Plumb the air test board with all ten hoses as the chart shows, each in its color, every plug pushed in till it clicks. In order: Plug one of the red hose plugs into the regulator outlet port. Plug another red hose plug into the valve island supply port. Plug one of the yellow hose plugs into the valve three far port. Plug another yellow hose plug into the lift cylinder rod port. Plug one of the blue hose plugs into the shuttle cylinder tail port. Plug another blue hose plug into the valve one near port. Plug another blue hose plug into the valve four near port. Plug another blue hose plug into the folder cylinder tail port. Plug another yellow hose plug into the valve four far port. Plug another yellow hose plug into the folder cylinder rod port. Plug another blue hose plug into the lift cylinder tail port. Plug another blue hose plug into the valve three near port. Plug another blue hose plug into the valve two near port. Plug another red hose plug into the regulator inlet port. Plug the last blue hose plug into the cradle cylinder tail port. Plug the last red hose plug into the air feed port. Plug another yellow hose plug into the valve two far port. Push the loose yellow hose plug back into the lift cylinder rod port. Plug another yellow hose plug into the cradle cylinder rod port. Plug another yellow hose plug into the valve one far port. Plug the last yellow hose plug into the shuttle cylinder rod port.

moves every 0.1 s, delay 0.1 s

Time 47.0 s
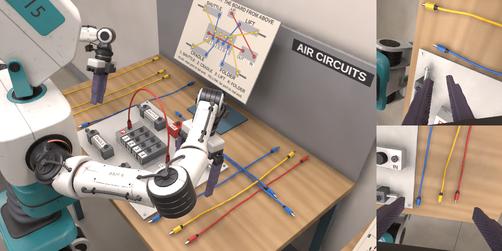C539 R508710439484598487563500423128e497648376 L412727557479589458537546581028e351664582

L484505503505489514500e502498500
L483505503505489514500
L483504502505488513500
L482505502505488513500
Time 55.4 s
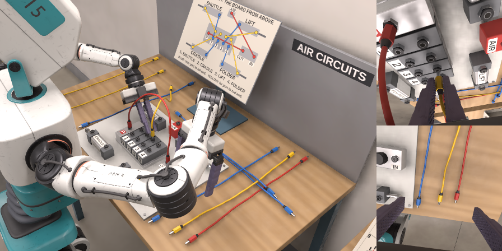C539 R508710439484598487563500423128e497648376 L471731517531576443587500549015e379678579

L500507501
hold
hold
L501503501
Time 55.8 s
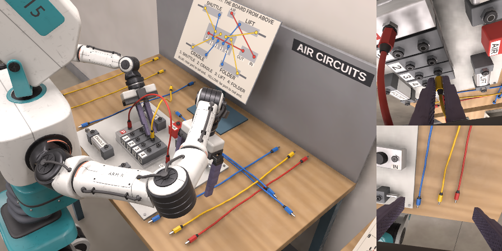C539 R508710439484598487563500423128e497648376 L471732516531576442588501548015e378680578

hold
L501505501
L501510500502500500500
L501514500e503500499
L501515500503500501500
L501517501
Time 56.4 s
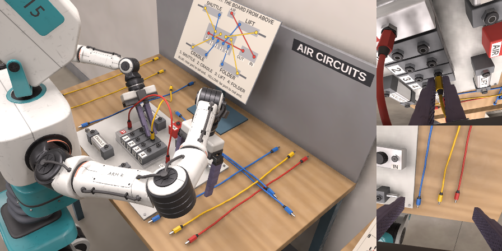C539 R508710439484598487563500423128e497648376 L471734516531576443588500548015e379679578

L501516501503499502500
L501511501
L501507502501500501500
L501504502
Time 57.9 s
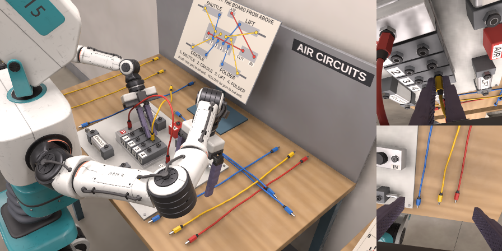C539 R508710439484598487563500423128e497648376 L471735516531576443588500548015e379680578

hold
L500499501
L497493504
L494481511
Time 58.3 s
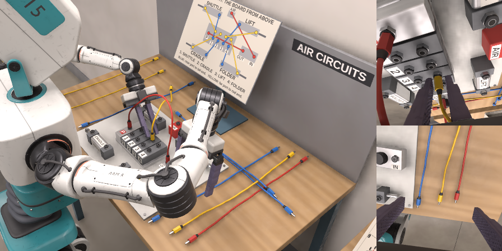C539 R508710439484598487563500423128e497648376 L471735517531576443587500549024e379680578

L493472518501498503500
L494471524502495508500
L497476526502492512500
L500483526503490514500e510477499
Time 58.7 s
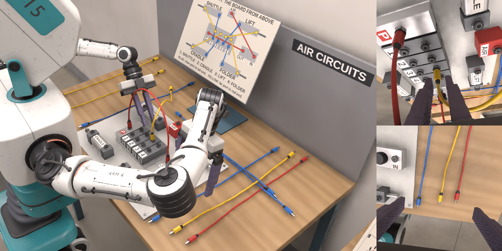C539 R508710439484598487563500423128e497648376 L469724524530578445585504552024e376674580

L500488526504489515500
L500490525504489515500
L496494524504490515504
L491499524506491514500
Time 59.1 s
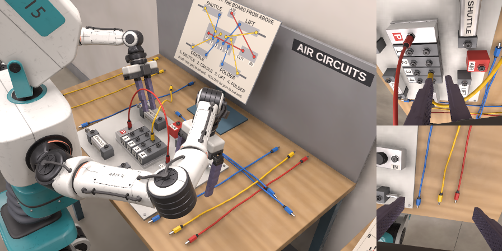C539 R508710439484598487563500423128e497649376 L468718536520586453573519566024e381666579

L491502521509496512500
L494504517513503508500
L498505515515509505500
L499506516516511504500
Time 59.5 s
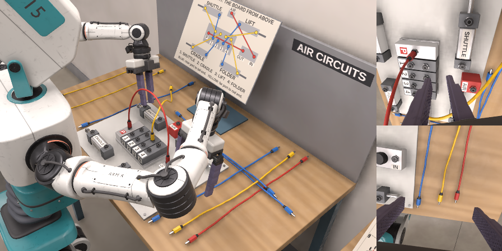C539 R508710439484598487563500423128e497649376 L465718545507594466566521572028e386661576

L500506519515511504500
L500507523515511504500e513489492
L500507526516511503500
L500507528516511503500
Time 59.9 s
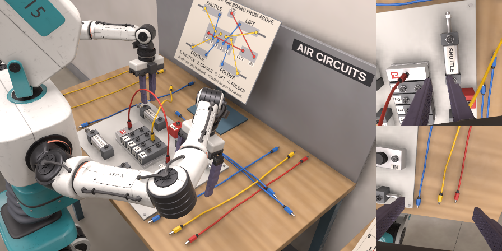C539 R508710439484598487563500423128e497648376 L465721553497599488576510564028e393657573

L501508530515511503500
L501508532515511503500
L501509533515511503500
L501509534515511503500
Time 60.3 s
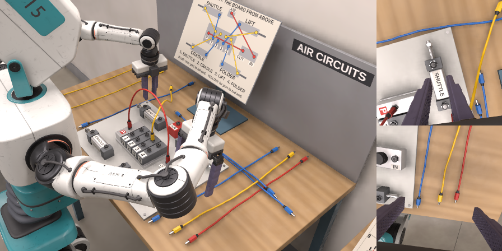C539 R508711439484598487563500423128e497648376 L465725566492599512586500551028e396655571

L501509535516511503500
L501509536516511503500e503498498
L502508535515511503500
L503507534515511503500
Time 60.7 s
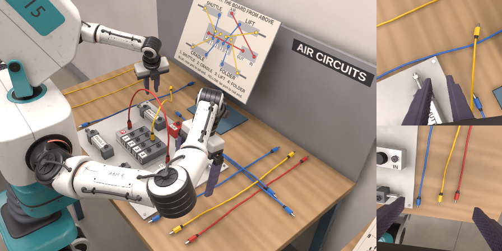C539 R508710439484598487563500423128e497648376 L466729582492593536593494535028e398655570

L503508533515511503500
L503507532515511503500
L504506529515511503500
L505505527515512503500
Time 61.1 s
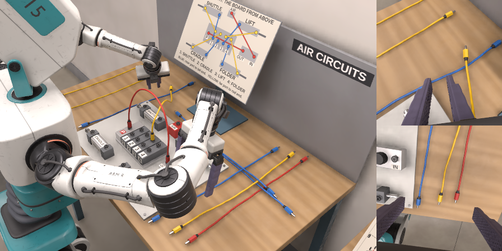C539 R508710439484598487563500423128e497648376 L467732597495582557598493518028e399656569

L505504524516512503540
L505504521516511503540
L507506520514510503540
L510509520513510503540
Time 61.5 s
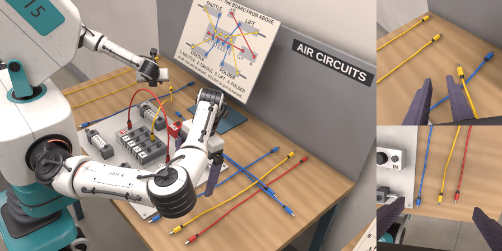C539 R508710439484598487563500423128e497648376 L470734608503566575600496499028e400659569

L514513519511508502540e508518496
L517519517505504500540e510525495
L514517512501501500540e511518494
L506508505500500500540e505507496
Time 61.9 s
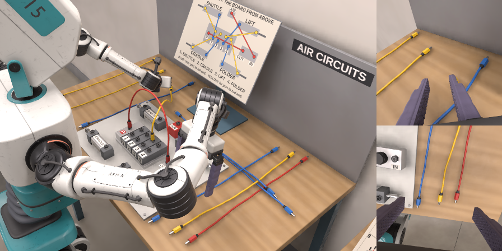C539 R508710439484598487563500423128e497648376 L475740616510555583599500488049e403666567

L502502500500500499536
hold
hold
hold
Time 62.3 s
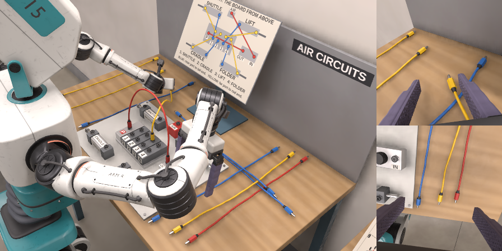C539 R508710439484598487563500423128e497649376 L477742617510554583599500488082e405668566

hold
hold
L507507506500500500460
L514515512500500501460
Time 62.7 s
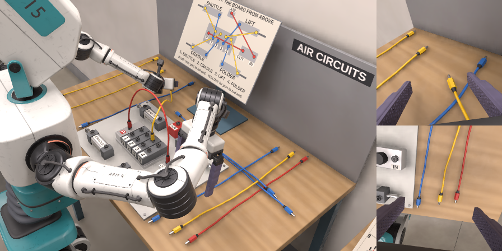C539 R508710439484598487563500423128e497649376 L478742618510554583599500488104e405668566

L515517512500500501460
L512515509
L509515506
L507514504500500499460
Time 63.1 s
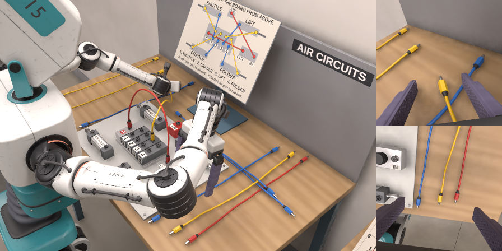C539 R508710439484598487563500423128e497649376 L483749622509555583599501488072e410676561

L504508502500500499460
L501506501500501500460
L501506500500501501460
L498506501499500501460
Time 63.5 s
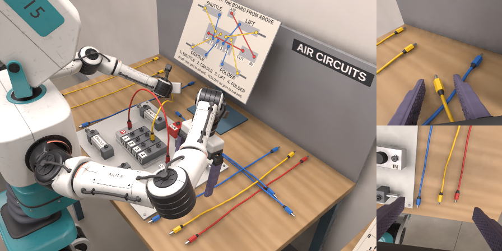C539 R508710439484598487563500423128e497649376 L485751623511554584599499488043e412679559

L496506500499499501468
hold
hold
hold
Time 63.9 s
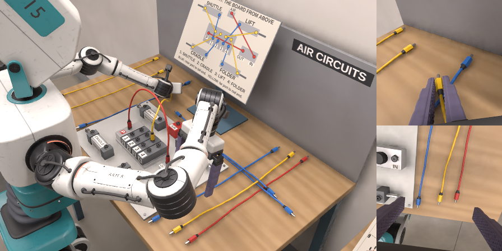C539 R508710439484598487563500423128e497649376 L485751623511553584599499488015e412680558

hold
hold
L489496493498500502500
L481486484497499502500
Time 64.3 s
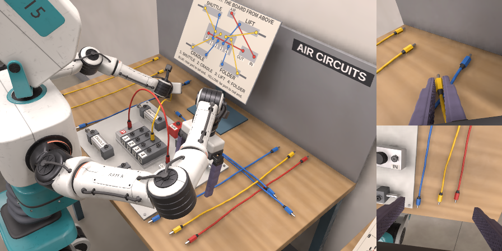C539 R508711439484598487563500423128e497649376 L485751623511553584599499488015e412680558

L482478472493497499500
L487477460488496498500e487469513
L490479454485495498500
L493481451483494497500
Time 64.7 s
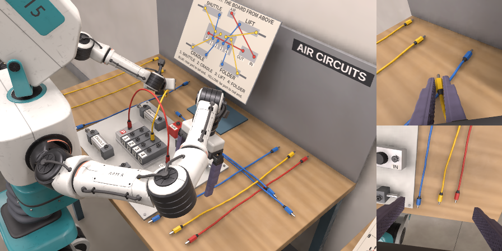C539 R508710439484598487563500423128e497648376 L478742609509564577600496491015e405668566

L498482451482493497500
L503482452482493497500
L509483453482494497500
L513484454482495497500
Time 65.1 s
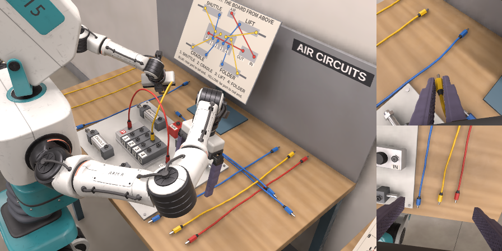C539 R508710439484598487563500423128e497648376 L478735588506581558599490503015e403661567

L516486456482494497500e510494491
L519487457482494497500e512496489
L522487457482494496500e514498488
L524489458482495496500e515501487
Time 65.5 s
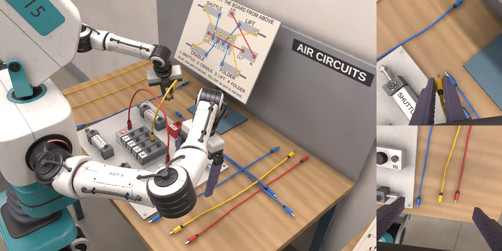C539 R508710439484598487563500423128e497648376 L485728568506594534598488514015e407659563

L525490459483495496500e516502485
L525491459483494496500e516502484
L525491459483494496500
L525492459483495496500
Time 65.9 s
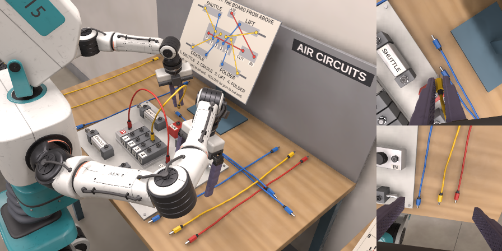C539 R508710439484598487563500423128e497648376 L496724550510599509596488526015e415660557

L524494458483495496500
L522495458482494496500
L519495457482494496500
L517495456483495496500
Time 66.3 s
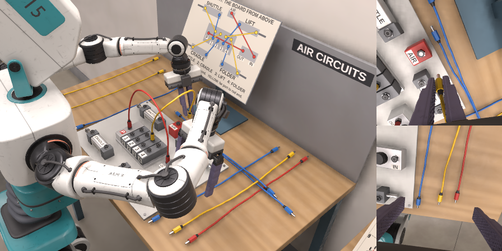C539 R508710439484598487563500423128e497648376 L506721531515597483593492537015e421663549

L513496455483495496500e501510498
L511498455483494496500e498511503
L509504458485495497500
L507511464488496497500
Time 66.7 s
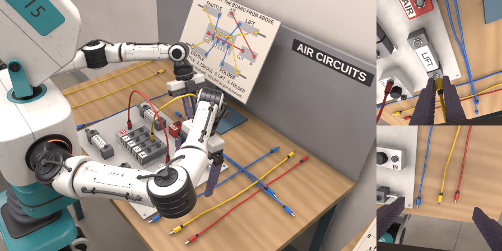C539 R508711439484598487563500423128e497648376 L512720511522589461589498546015e422667547

L506519475493498498500
L505523487
L503515494499500500500
hold
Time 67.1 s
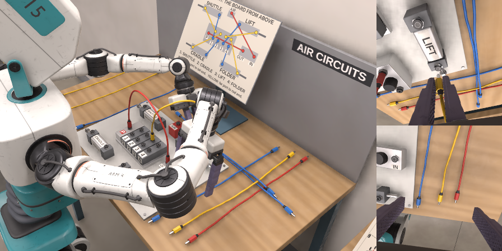C539 R508710439484598487563500423128e497648376 L514728502525585454588500548015e423675546

L500500501
hold
hold
hold
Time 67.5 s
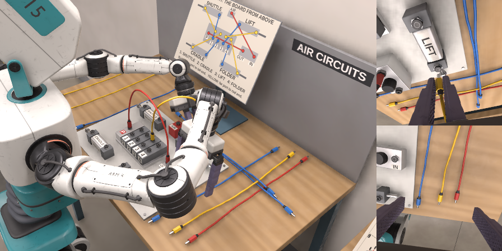C539 R508710439484598487563500423128e497648376 L514729502525585454588500548015e423676545

hold
hold
L501505501
L502509501501500500500
L501508501
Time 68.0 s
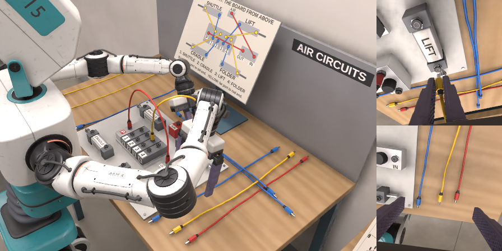C539 R508710439484598487563500423128e497648376 L514729502525585454588500548015e423676545

L500506500
L500507500
L500508500
L500507500
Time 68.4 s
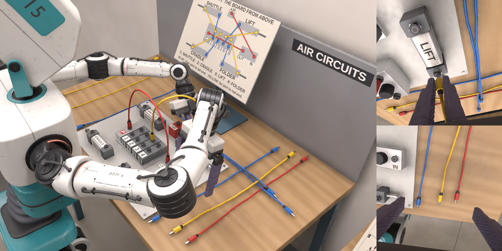C539 R508710439484598487563500423128e497648376 L515732502525585454588500548015e423677544

hold
hold
hold
L499496500
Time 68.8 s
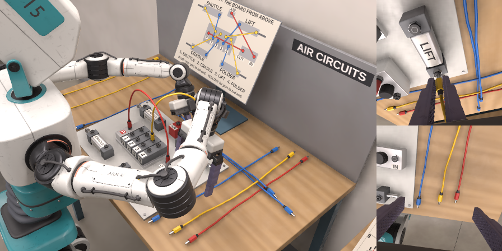C539 R508710439484598487563500423128e497648376 L515732502526585454588500548015e423678545

L499487499500500501500
L500486499
L499494499
hold
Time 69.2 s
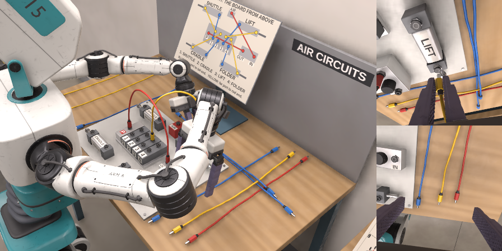C539 R508711439484598487563500423128e497648376 L514729502525585454588500548015e423676545

hold
hold
hold
L501505500
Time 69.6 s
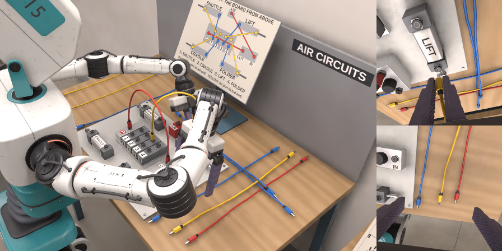C539 R508710439484598487563500423128e497648376 L514729502525585454588500548015e423676545

L502509500
L502508500e499501499
L501506500e499500500
L500507501e499502500
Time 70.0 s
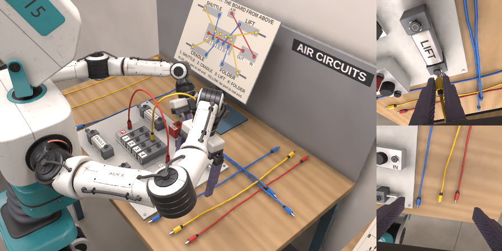C539 R508711439484598487563500423128e497648376 L515731502525585454588501548015e424677544

L500508500
L500507501
L501505501
L501503501501499499500
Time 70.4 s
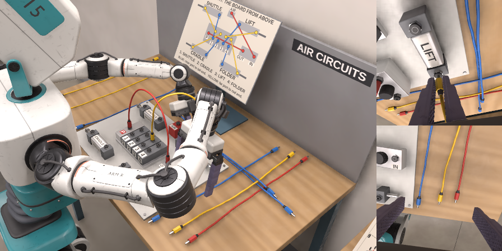C539 R508710439484598487563500423128e497648376 L514733502525585453588501548015e423678544

hold
hold
hold
L501508501501500501500
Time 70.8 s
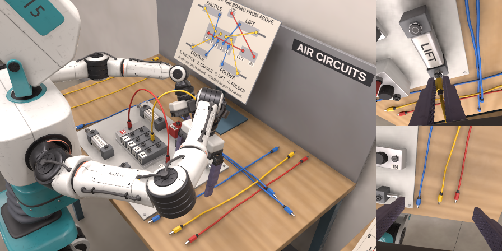C539 R508710439484598487563500423128e497648376 L514733502526585454588500548015e423678545

L501513501502500501500
L502516501503499501500
L502516501504499501500
hold
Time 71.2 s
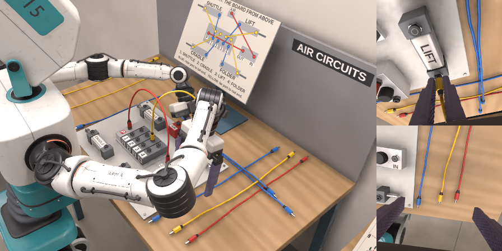C539 R507710439484598487563500423128e497648376 L515735501525585454588500548015e424678544

L501514502
L501511503
L501509503501499501500
L500507503500499500500
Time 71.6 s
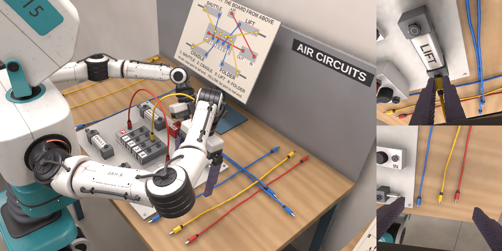C539 R507710439484598487563500423128e497648376 L515735501525585455588500548015e424679543

L500505503500499500500
hold
L501505503501500501500
hold
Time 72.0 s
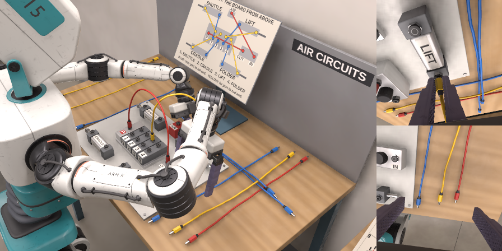C539 R508710439484598487563500423128e497648376 L515735501526585453587500549015e423679545

hold
hold
L500503502501500500500
L500501501500500500510
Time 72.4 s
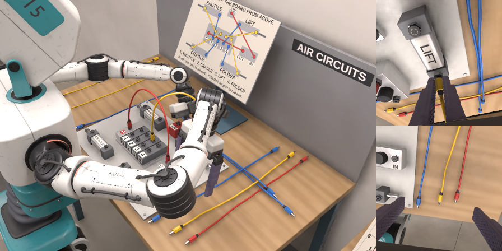C539 R508710439484598487563500423128e497648376 L515735501525584453588500548015e423679544

L500500501500500500507
hold
hold
L501500499
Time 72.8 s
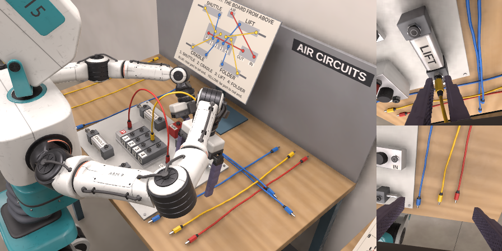C539 R508710439484598487563500423128e497648376 L515735502526584453588500548022e423680544

L501501498
L502502497499499499500
hold
hold
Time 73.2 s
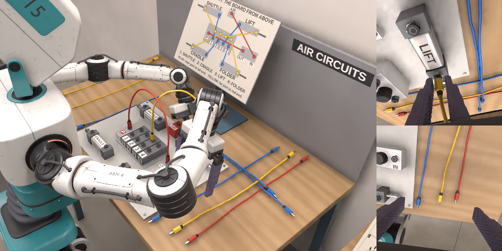C539 R508710439484598487563500423128e497648376 L515736501527584452587500549022e423680544

hold
L500500500500500500479
hold
hold
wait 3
